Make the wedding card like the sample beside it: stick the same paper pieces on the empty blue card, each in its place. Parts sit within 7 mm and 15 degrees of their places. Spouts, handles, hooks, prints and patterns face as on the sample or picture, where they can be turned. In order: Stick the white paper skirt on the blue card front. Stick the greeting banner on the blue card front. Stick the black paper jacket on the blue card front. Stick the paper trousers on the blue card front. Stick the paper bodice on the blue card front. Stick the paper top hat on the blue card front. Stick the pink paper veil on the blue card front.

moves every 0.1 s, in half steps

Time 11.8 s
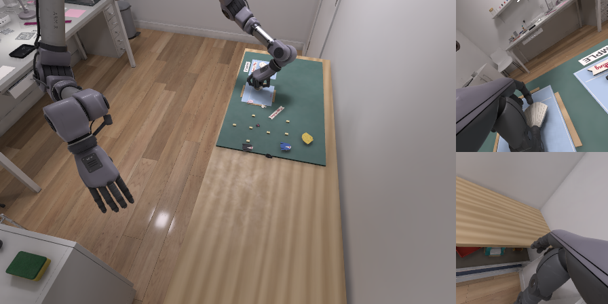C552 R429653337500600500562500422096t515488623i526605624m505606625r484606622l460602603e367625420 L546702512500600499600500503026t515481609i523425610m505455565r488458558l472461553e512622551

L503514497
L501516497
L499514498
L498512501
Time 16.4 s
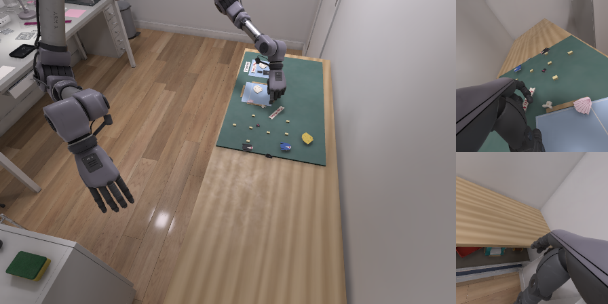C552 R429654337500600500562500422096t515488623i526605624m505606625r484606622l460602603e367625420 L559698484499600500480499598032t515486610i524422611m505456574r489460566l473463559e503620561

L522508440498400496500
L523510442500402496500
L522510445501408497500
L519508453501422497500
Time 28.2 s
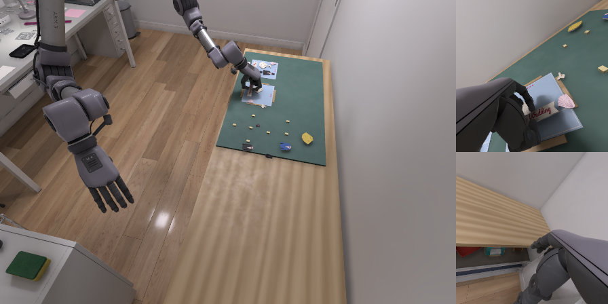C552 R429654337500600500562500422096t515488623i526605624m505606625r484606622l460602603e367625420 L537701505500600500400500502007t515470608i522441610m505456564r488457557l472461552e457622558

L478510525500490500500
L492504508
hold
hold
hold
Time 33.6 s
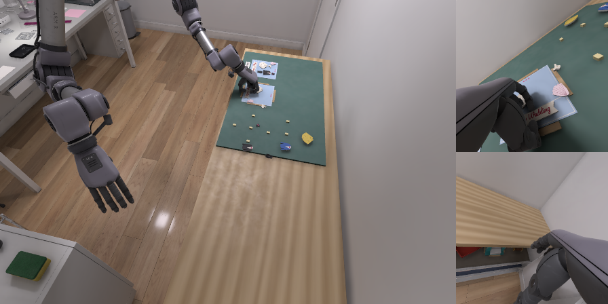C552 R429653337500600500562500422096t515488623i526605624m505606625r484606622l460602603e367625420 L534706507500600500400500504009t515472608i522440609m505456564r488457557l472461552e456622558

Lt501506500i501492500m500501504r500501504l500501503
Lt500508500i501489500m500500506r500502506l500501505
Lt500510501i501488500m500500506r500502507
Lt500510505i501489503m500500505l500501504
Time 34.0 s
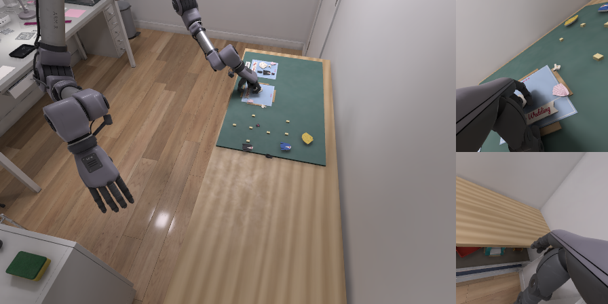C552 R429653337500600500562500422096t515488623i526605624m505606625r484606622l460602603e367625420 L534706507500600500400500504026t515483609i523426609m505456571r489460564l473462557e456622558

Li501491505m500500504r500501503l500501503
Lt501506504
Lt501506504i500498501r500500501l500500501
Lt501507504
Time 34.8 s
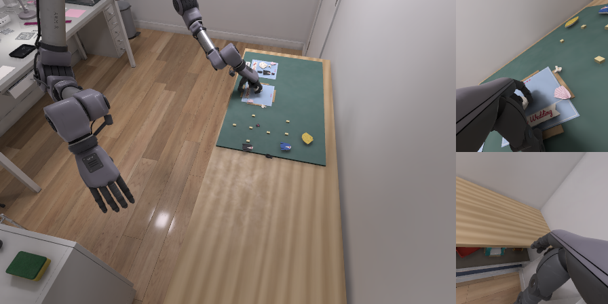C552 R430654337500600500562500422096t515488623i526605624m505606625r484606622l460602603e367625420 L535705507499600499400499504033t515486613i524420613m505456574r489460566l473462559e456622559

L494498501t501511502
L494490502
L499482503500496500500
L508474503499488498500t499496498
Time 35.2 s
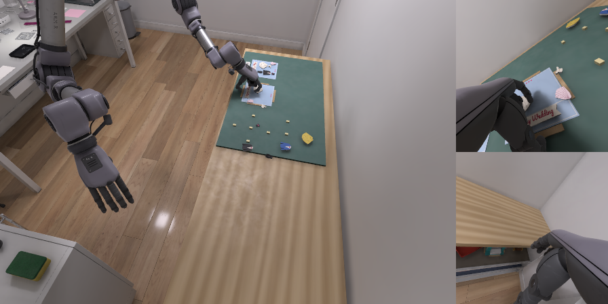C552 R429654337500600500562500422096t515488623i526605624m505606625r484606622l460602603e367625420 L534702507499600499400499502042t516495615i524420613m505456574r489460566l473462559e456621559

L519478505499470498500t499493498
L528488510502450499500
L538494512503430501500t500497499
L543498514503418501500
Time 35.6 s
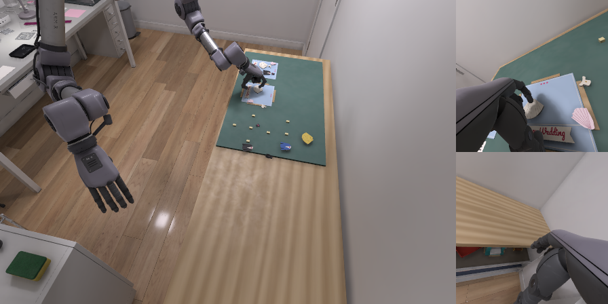C552 R429653337500600500562500422096t515488623i526605624m505606625r484606622l460602603e367625420 L540700509499600499407499464035t515488613i524420613m505456574r489460566l473462559e459625555

L543500514502422499500
L536502513502434499500
L523504508502456499500
L511502504502476499500
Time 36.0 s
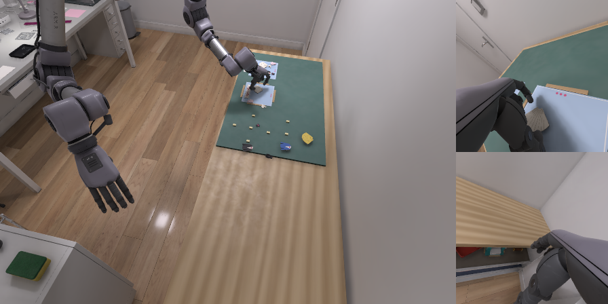C552 R429653337500600500562500422096t515488623i526605624m505606625r484606622l460602603e367625420 L547700511500600500427500431035t515488613i524420613m505456574r489460566l473462559e469630546

L503502503
L501500502501498502500
hold
hold
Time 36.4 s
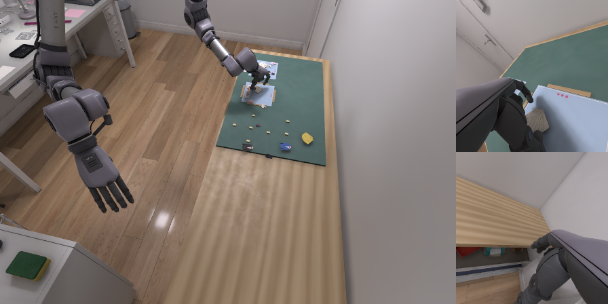C552 R429653337500600500562500422096t515488623i526605624m505606625r484606622l460602603e367625420 L547700511500600500430500428035t515488613i524420613m505456574r489460566l473462559e470630546

L502510499
L502520499
L502522499
L500516500
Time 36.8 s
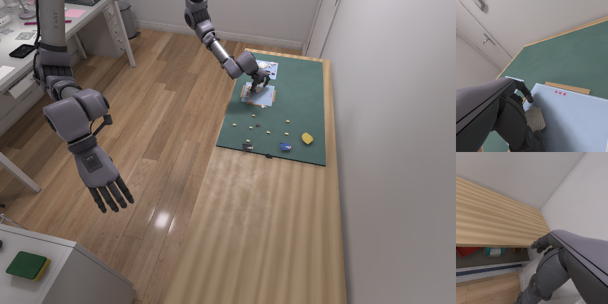C552 R429653337500600500562500422096t515488623i526605624m505606625r484606622l460602603e367625420 L547703511499600500430500428035t515488613i524420613m505456574r489460566l473462559e470631545

L500510500
L500508500
hold
hold
hold
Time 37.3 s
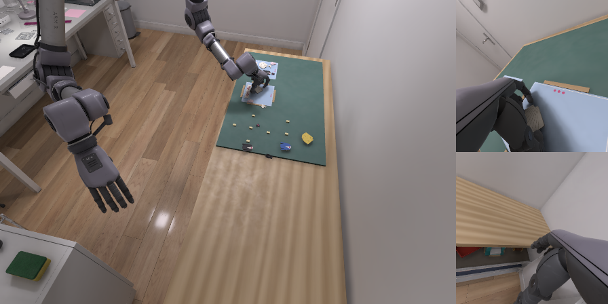C552 R429653337500600500562500422096t515488623i526605624m505606625r484606622l460602603e367625420 L547705511500600500430500428035t515488613i524420613m505456574r489460566l473462559e471631544

L498504501t500497496i500504496
L498508501t500495496i500505496
Lt500495497i500505497
Lt500496499i500504500
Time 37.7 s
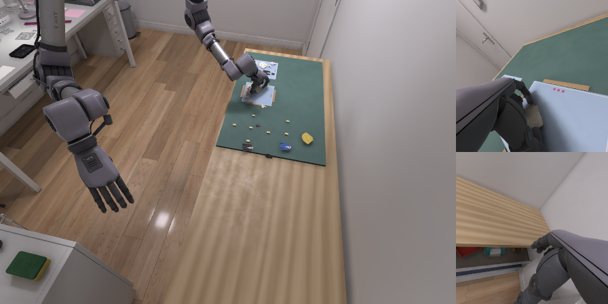C552 R429653337500600500562500422096t515488623i526605624m505606625r484606622l460602603e367625420 L547706511500600500430500429027t515483609i523425610m505456574r489460566l473462559e471631544

Lt500495499i499505500
Lt500497500i500501500
Lt501495499i500503498m500500499r500500499l500500499
Lt501494499i500504498m500500497r500500497l500500497
hold
Lm500500497r500500497l500500498
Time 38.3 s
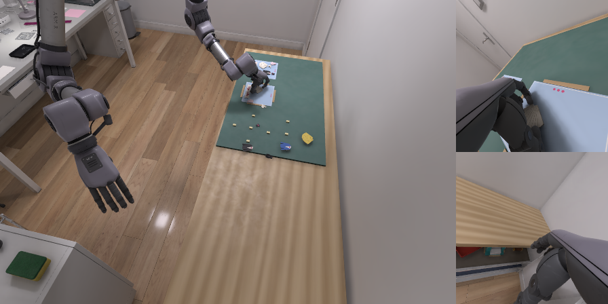C552 R429653337500600500562500422096t515488623i526605624m505606625r484606622l460602603e367625420 L547706511500600500430500429026t515482609i523426609m505456571r489460563l473462556e471631544

Lm500500497r500500497l500500498
L500502500m500500497l500500498
L500506500m500500497r500500497l500500498
L498508501
L498508501m500500497r500499498l500499498
L498508501500500500500
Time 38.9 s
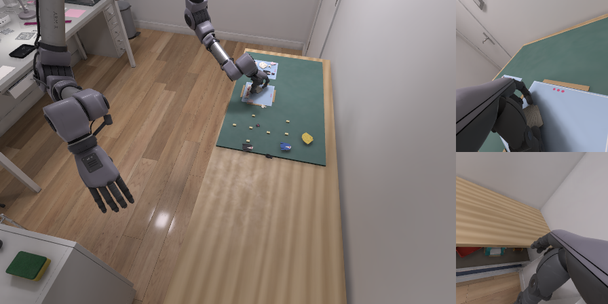C552 R429653337500600500562500422096t515488623i526605624m505606625r484606622l460602603e367625420 L547706511500600500430500429026t515482608i523426609m505456567r489460559l473462554e470631544

hold
Lr500499499l500499499
hold
hold
L500504500
L500502500
hold
hold
L500500500
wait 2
Lt501496499i500503499
Lt500499500i500501500
Lt500501500i500499500
hold
Lt500501500i500498500
Lt500502500i500498500
Lt500504501i500497503
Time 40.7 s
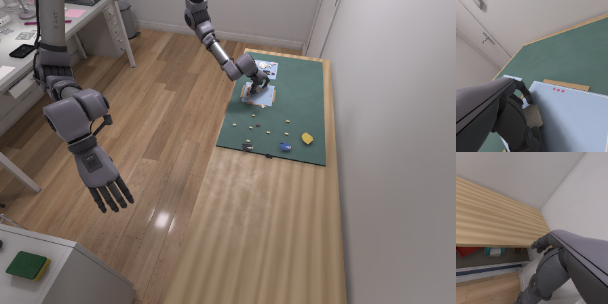C552 R429653337500600500562500422096t515488623i526605624m505606625r484606622l460602603e367625420 L547706511500600500430500429028t515483609i524424609m505456565r488458557l472461552e471631544

Lt500505504i500496505m500501504r500501503l500501503
Lm500500506r500501505l500501505
Lm500500506r500501506
Li500497501m500500505r500501505l500501504
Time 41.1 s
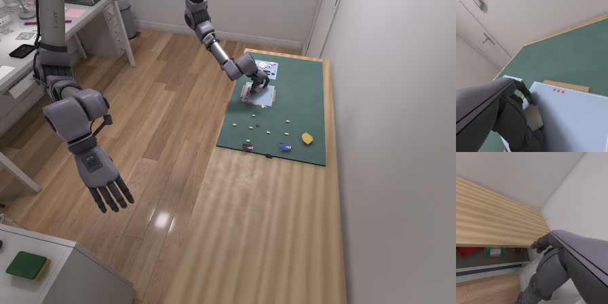C552 R429653337500600500562500422096t515488623i526605624m505606625r484606622l460602603e367625420 L547705511500600500430500429033t515487612i524422613m505456570r489459562l473462556e471631544

Ll500501503
L500502500i500497501m500500502r500500502
L500500500i500497501
L500498500i500497501m500500501
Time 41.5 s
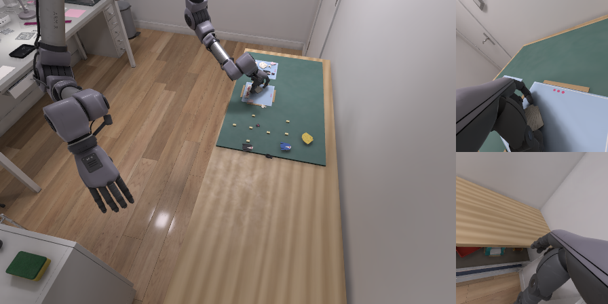C552 R429654337500600500562500422096t515488623i526605624m505606625r484606622l460602603e367625420 L547705511500600500430500429034t515488612i524420614m505457574r489460566l473463559e471631544

L500492500i500497501
L500484500
L501474493500504500500i500501500
L502468480500510500500i500502499
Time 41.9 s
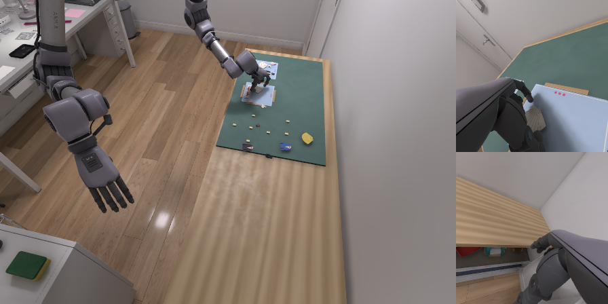C552 R429653337500600500562500422096t515488623i526605624m505606625r484606622l460602603e367625420 L547701510500600500429500430035t515488613i524418614m505457574r489460566l473463559e470630545

L505464450500524500500
L508466423500536500500
L510468406500544500500
L510468411500542500500
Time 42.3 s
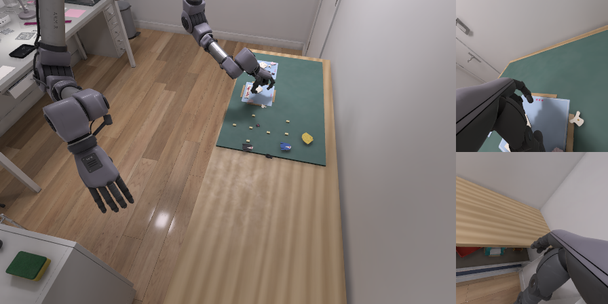C552 R429653337500600500562500422096t515488623i526605624m505606625r484606622l460602603e367625420 L549694495500600500413500450035t515488613i524419614m505457574r489460566l473463559e468632538

L507476436500532500500
L505486465499518498500
L501496487
hold
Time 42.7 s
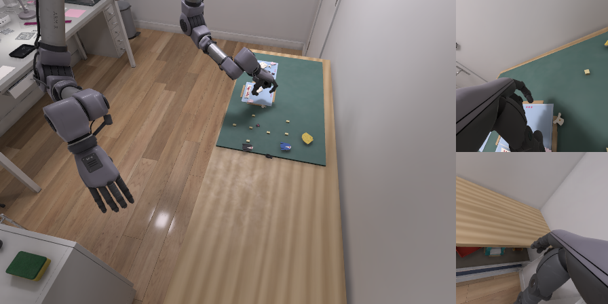C552 R429654337500600500562500422096t515488623i526605624m505606625r484606622l460602603e367625420 L549692488500600500408501460035t515488613i524420614m505457574r489460566l473463559e466633533

L500500500498500501500
hold
hold
B500499500
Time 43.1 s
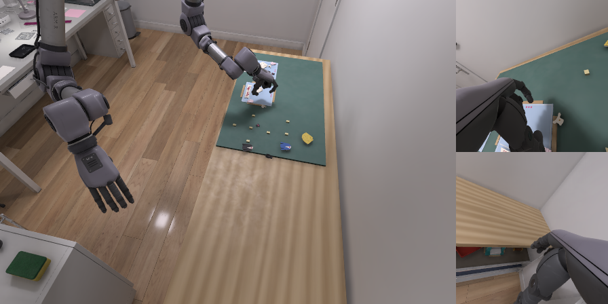C552 R429653337500600500562500422096t515488623i526605624m505606625r484606622l460602603e367625420 L549692488500600500408500461035t515488613i524420614m505457574r489460566l473463559e466633533

B503494501
B509483501
B515470502
B521458503
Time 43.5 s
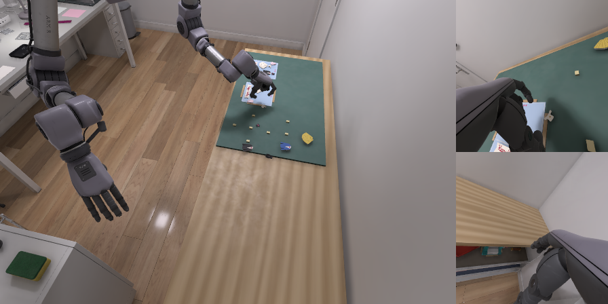C552 R426654329500600500563500422096t515488623i526605624m505606625r484606622l460602603e365625413 L546692481500600500408500460035t515488613i524419614m505457574r489460566l473463559e463633527

B525449505
B528444505
B529441505
B529442505
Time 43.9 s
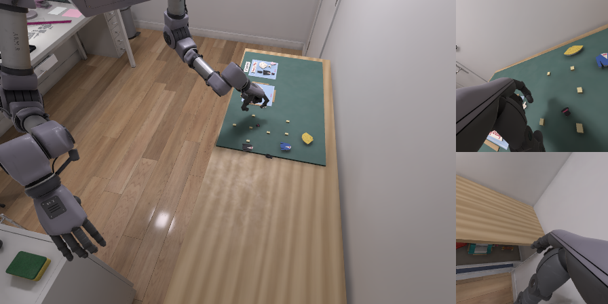C552 R417653306500600500564500423096t515488623i526605624m505606625r484606622l460602603e356625390 L535692458500600499409500459035t515488613i524420614m505457574r489460566l473463559e453633505

B527447505
B524453504
B518463503
B512475502
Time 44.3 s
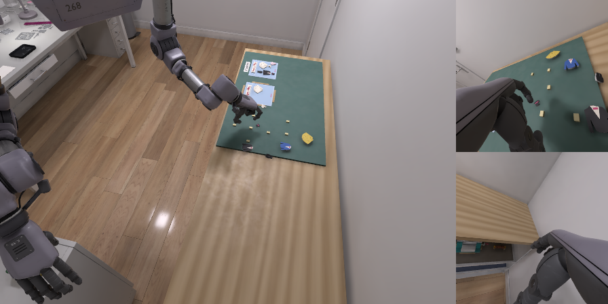C552 R412653288500600500565500424096t515488623i526605624m505606625r484606622l460602603e348625369 L527692442500600500409500458035t515488613i524420614m505457574r489460566l473463559e443633485

B505489501
hold
hold
hold
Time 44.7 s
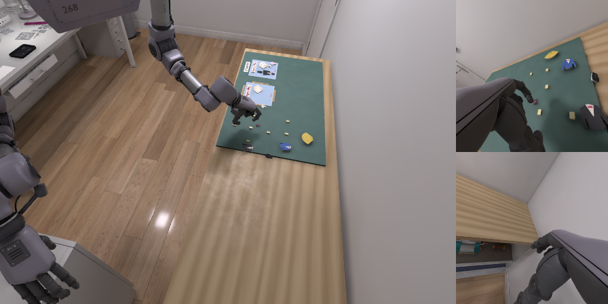C552 R411654286500600500565500424096t515488623i526605624m505606625r484606622l460602603e346625366 L526692440500600500409500458035t515488613i524420614m505457574r489460566l473463559e442633483

hold
hold
hold
L501502491500504500500
L501504478500510500500
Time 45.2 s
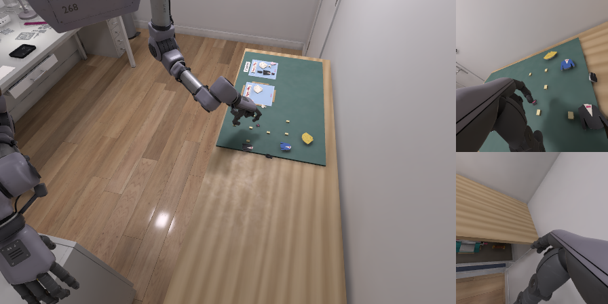C552 R411654286500600500565500424096t515488623i526605624m505606625r484606622l460602603e346625366 L526692439500600500409500459035t515488613i524420614m505457574r489460566l473463559e442633483

L504510448500524500500
L507520421500536500500
L508532403500544500500
L508540407500542500500
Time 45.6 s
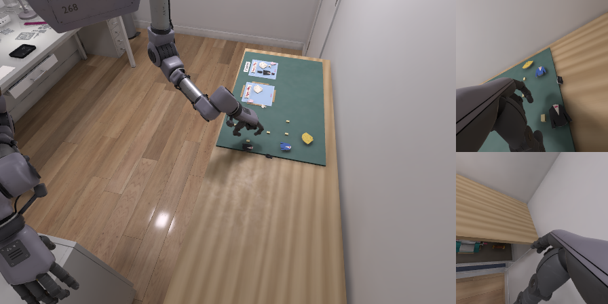C552 R411653286500600500565500424096t515488623i526605624m505606625r484606622l460602603e346625366 L528697423500600500401500483035t515488613i524419614m505457574r489460566l473463559e443634474

L506534432500532500500
L503520462499518498500
L501508487497508499500
hold
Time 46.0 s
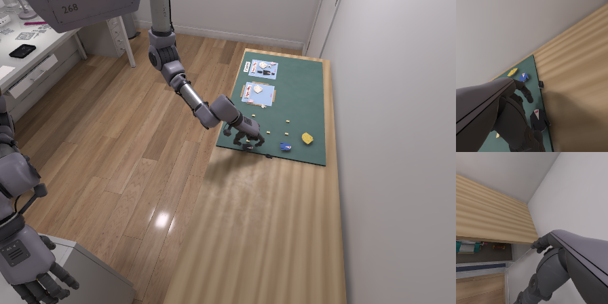C552 R411653286500600500565500424096t515488623i526605624m505606625r484606622l460602603e346625366 L528701416500600500400500495035t515488613i524420614m505457574r489460566l473463559e444634468

hold
L500500500
L500502500
L500508500
L501516502
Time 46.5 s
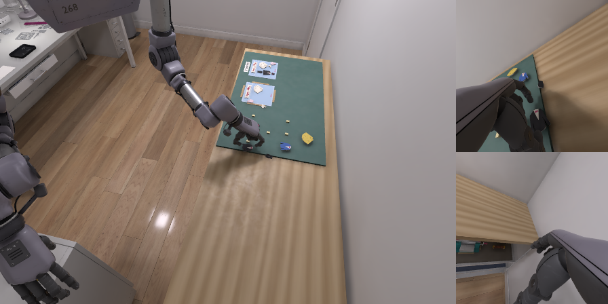C552 R411653286500600500565500424096t515488623i526605624m505606625r484606622l460602603e346625366 L528701416500600500400500495035t515488613i524420614m505457574r489460566l473463559e445634469

L501518502
L500516500
L500512500
L500508500
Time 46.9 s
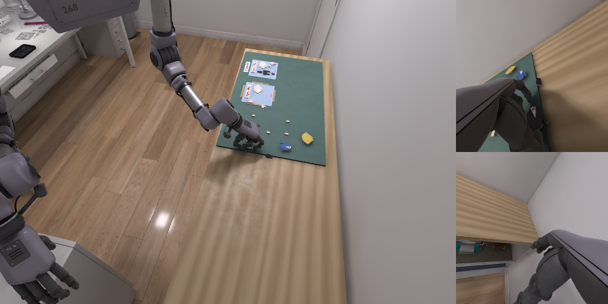C552 R411653286500600500565500424096t515488623i526605624m505606625r484606622l460602603e346625366 L528704416500600500400500495035t515488613i524420614m505457574r489460566l473463559e446634468

L500504500502502499500
hold
hold
hold
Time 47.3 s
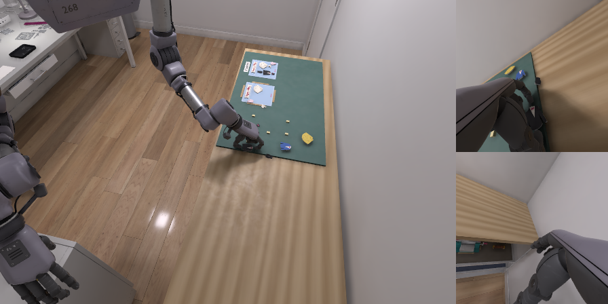C552 R411653286500600500565500424096t515488623i526605624m505606625r484606622l460602603e346625366 L528705416501600500400501496035t515488613i524420614m505457574r489460566l473463559e446634468

L500504500t500498498i500502498
L500508500t500495496i499505496
hold
Lt500496498i499504498
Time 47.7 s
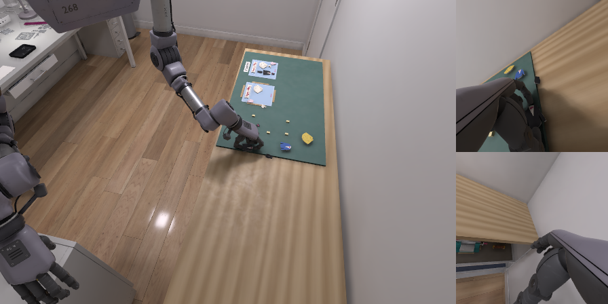C552 R411653286500600500565500424096t515488623i526605624m505606625r484606622l460602603e346625366 L528706416501600500400501496028t515483609i524424610m505457574r489460566l473463559e446634468

Lt500496499i499504499
Lt500494500i499505500
Lt500495500i499505500
Lt501500500i500501500
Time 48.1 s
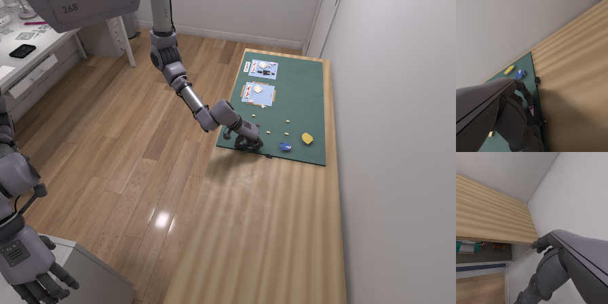C552 R411653286500600500565500424096t515488623i526605624m505606625r484606622l460602603e346625366 L528706416501600500400501496023t515480609i523427610m505457574r489460566l473463559e446634468

Lt501497499i500503499m500500498r500500499l500500499
Lt501496499i500504498m500500497r500500497l500500497
Lt500495499i499505498m500500497
Lm500500497r500500497l500500498
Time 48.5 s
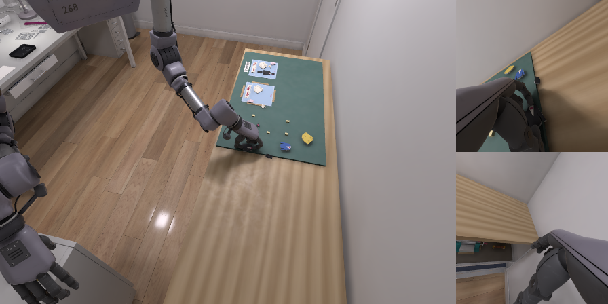C552 R411653286500600500565500424096t515488623i526605624m505606625r484606622l460602603e346625366 L528706416501600500400501496024t515481609i523427610m505457571r489460563l473462557e446634468

Lm500500497r500500497l500500498
L500500500m500500497l500500498
L500494500m500500497r500500497l500500498
L501486502
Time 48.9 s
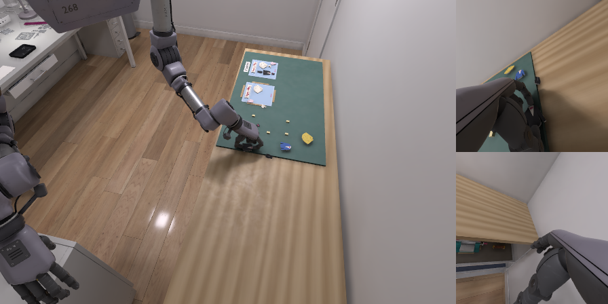C552 R411653286500600500565500424096t515488623i526605624m505606625r484606622l460602603e346625366 L528706416500600500400501496023t515481609i523427610m505457568r489460560l473462554e446634468

L503474507m500500497r500499498l500499499
L505466517
L513468546500502500500
L521476578500504500500m500499499r500499499l500499499
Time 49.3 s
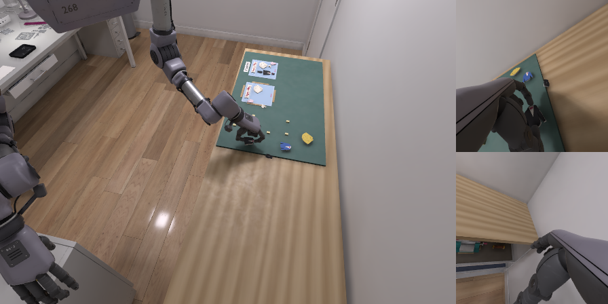C552 R411653286500600500565500424096t515488623i526605624m505606625r484606622l460602603e346625366 L530699422501600500400501497024t515481609i523427610m505456565r488459558l473462553e445634473

L530482609500506500500
L535482627501506502500
L537486637501506502500
L538490638500506500500
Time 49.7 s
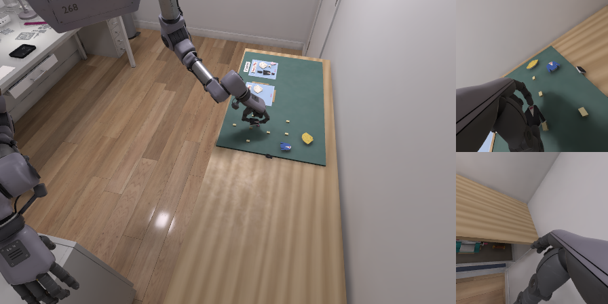C552 R411653286500600500565500424096t515488623i526605624m505606625r484606622l460602603e346625366 L537696448500600500400500501024t515481609i523427610m505456564r488458557l472461552e452630498

L539500640500506500500
L539508642500506500500
L538516638500506500500
L536520635500506500500
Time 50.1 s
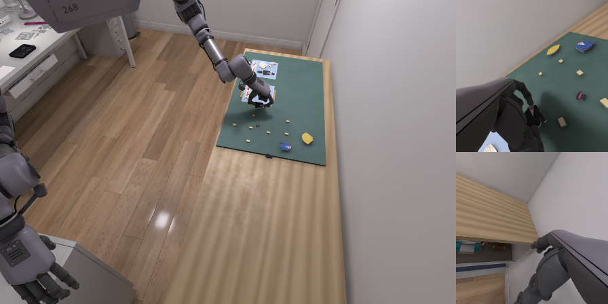C552 R411653286500600500565500424096t515488623i526605624m505606625r484606622l460602603e346625366 L545698477500600500400500506024t515481609i523427610m505456564r488458557l472461552e464615524

L533522623500506500500
L527520597
L515514561501502497500
L507508532501502497500
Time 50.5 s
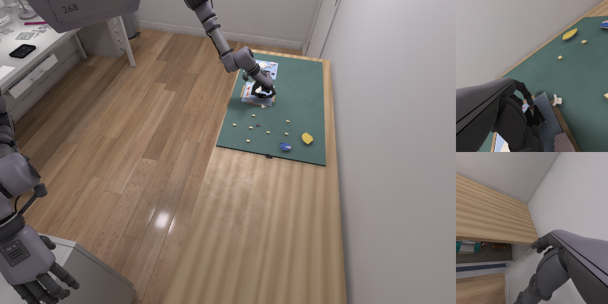C552 R411654286500600500565500424096t515488623i526605624m505606625r484606622l460602603e346625366 L550701494500600500400500508024t515481609i523427610m505456564r488458557l472461552e472605533

L502504510
hold
hold
hold
L500508500
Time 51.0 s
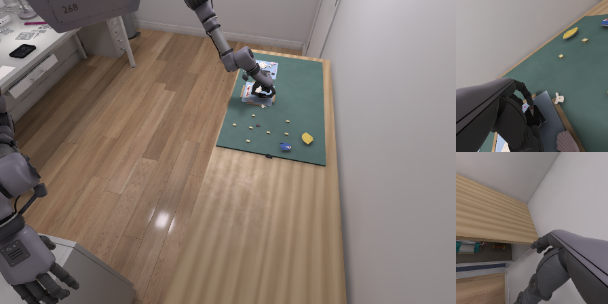C552 R411653286500600500565500424096t515488623i526605624m505606625r484606622l460602603e346625366 L550702495500600500400500509024t515481609i523427610m505456564r488458557l472461552e472604533

L500514500501502502500
L500516500
L500514500
L498514501
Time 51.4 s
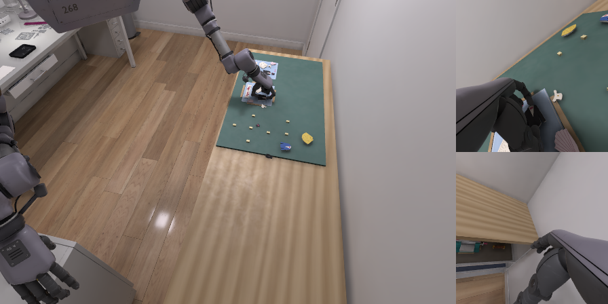C552 R411653286500600500565500424096t515488623i526605624m505606625r484606622l460602603e346625366 L550705495500600501401500510024t515481609i523427610m505456564r488458557l472461552e471607531

L496514502
hold
L499506503
hold
hold
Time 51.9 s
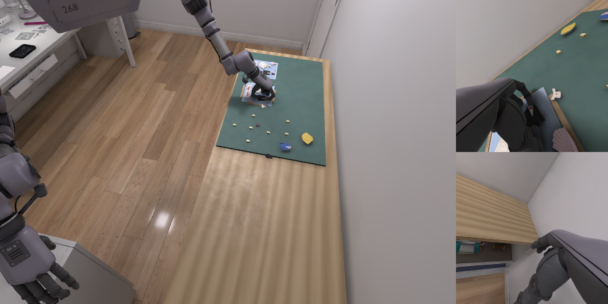C552 R411654286500600500565500424096t515488623i526605624m505606625r484606622l460602603e346625366 L550706495500600500401500510024t515481608i523428609m505456564r488458557l472461552e471608530

hold
hold
hold
hold
L499506503
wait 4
L498502501
L500500500
hold
hold
Lt502496500i500504499
L500500500t501499500i500501500
Lt500501500i500499500
hold
Lt500502500i500498500
Lt500502500i500498500m500500501r500500501l500500501
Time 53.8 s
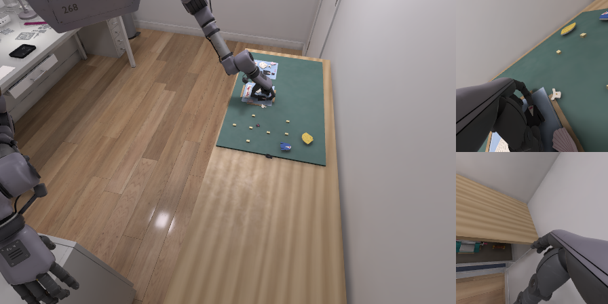C552 R411653286500600500565500424096t515488623i526605624m505606625r484606622l460602603e346625366 L550706495500600501401500510026t515482608i523426610m505456564r488458557l472461552e471608530

Lt500504501i500495501m500501505r500501504l500501504
Lm500501507r500502506l500501505
Lm500501507r500502506l500501504
Lm500500505r500501504l500501503
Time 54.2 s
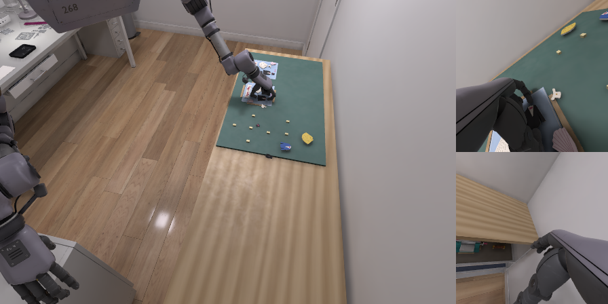C552 R411653286500600500565500424096t515488623i526605624m505606625r484606622l460602603e346625366 L550706495500600501401500510031t515486609i524422610m505457571r489460563l473462557e471608530

Lt501500500r500500503
hold
Ll500500501
L500498500
L500494500
